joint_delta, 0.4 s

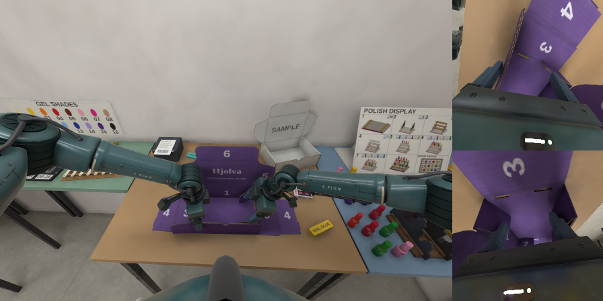R joints 68 38 -99 92 -97 44 -39, 461 -79 872, 9 46 -89, -100 1 -10, 84. L joints 89 23 -123 98 -106 57 6, 439 97 884, 13 3 -99, 97 22 13, 98. Torso joints 495. Base. Head 0 40. Camera 111 -1 1433, 77 0 -64, 0 -100 0

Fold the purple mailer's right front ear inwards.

R496484504491501494503517 L487499501478523491467500 T499 B500500500
